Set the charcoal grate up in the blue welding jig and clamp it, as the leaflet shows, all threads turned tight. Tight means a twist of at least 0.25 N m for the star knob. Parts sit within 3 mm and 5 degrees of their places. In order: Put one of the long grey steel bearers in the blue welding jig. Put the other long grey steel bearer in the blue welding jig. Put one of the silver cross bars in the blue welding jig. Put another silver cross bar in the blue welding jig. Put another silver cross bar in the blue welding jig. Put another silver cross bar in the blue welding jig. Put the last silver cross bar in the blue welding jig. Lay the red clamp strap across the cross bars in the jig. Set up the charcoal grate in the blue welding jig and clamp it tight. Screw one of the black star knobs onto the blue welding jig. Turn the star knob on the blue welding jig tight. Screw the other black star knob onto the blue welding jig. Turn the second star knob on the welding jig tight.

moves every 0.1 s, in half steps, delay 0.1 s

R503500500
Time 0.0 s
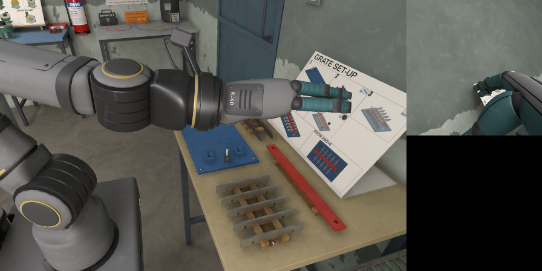C536 R537543323573540555568467435080t513490603i520589604m505590605e409533331

hold
Ri501500500
Rm501500500
Ri502500500m502500500
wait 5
B499504501
B496514502
B493528504
B490541505
B487551507
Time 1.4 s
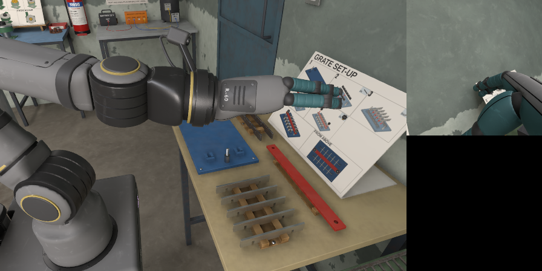C536 R535543328572540556568467435080t513490603i520589604m505590605e406533336

B485558508
B484561508
B484560508
B485555507
B488546506
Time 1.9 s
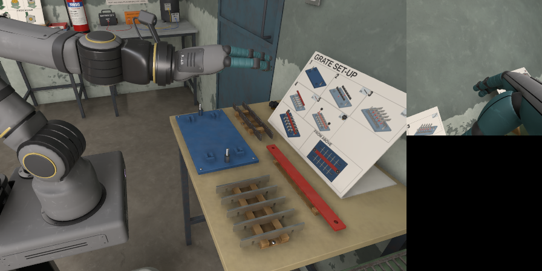C536 R520543358571540558570467437080t513490603i520589604m505590605e392533362

B491534505
B495521503
hold
hold
hold
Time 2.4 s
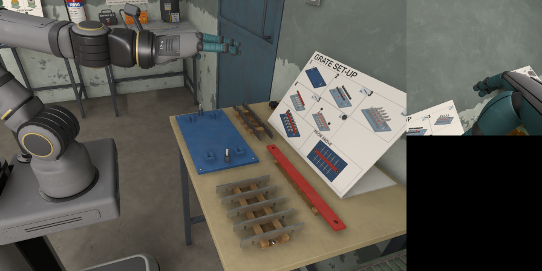C536 R511543374570540559571467438080t513490603i520589604m505590605e383533375

hold
hold
hold
hold
R503504500
R503514500e500514500
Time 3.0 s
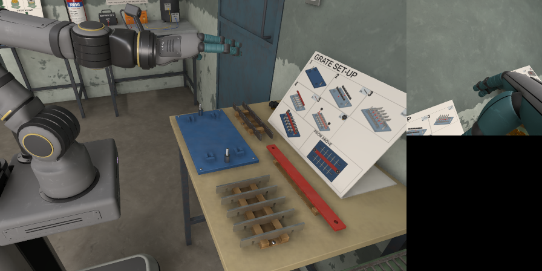C536 R512543373570540559571467438080t513490603i520589604m505590605e383533375

R503526500e500526500
R503532500e499534501
R503522500e500524500
hold
hold
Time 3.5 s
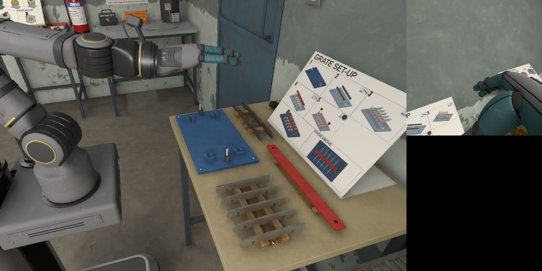C536 R512548373570540559571467438080t513490603i520589604m505590605e383538375

hold
R511514515500494503500t500503501i500494501m500497500
R520528534499490504500t500508501i500489501m500491500
R534546558498482509500t500511501i500486501m500488500
R543556572496478510500t500512500i500488500m500488500
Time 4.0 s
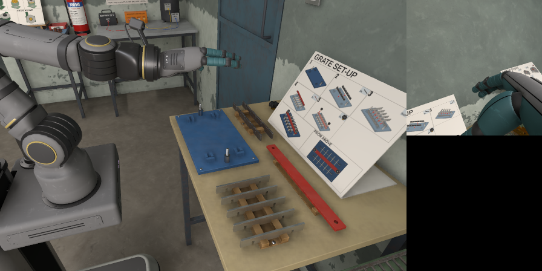C536 R513550376568541561573468440079t513492604i520583605m505586605e385537374

R551564584496474510500t500511500i500489500m500488500
R552570591496472510500t500511500i500489500m500488500
R552572594495470512500t500513500i500489500m500488500
R552572594495470512500t500512500i500488500m500488500
R554572595495470512500t500511500i500494500m500488500
